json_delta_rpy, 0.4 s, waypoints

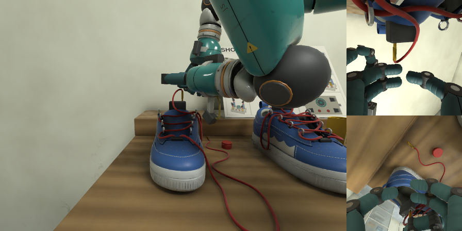R 617 -66 139, 0 18 -98, -73 -68 -13, 18, tips 0 -18 129, 12 17 131, -12 17 131. L 566 -5 179, 83 56 4, -56 83 1, 5, tips 0 12 129, 12 -11 130, -12 -11 131. Base. Head 0 10. Camera 188 0 158, 98 0 -17, 0 -100 0

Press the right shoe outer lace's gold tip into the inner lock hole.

{"right": {"thumb": {"thumb_x": 0.0, "thumb_y": -0.2, "thumb_z": 0.1}, "index": {"index_x": 0.0, "index_y": -0.6, "index_z": -0.5}, "middle": {"middle_x": 0.0, "middle_y": 0.3, "middle_z": 0.1}}, "left": {"position": {"x": 0.5, "y": -2.4, "z": -10.0}, "rotation": {"roll": -0.1, "pitch": 0.0, "yaw": -0.1}, "grip": 0.05, "thumb": {"thumb_x": 0.0, "thumb_y": 0.2, "thumb_z": 0.2}, "index": {"index_x": 0.0, "index_y": -0.3, "index_z": 0.2}, "middle": {"middle_x": 0.0, "middle_y": -0.3, "middle_z": 0.2}}, "head": {"pan": 0.1, "tilt": 0.0}}
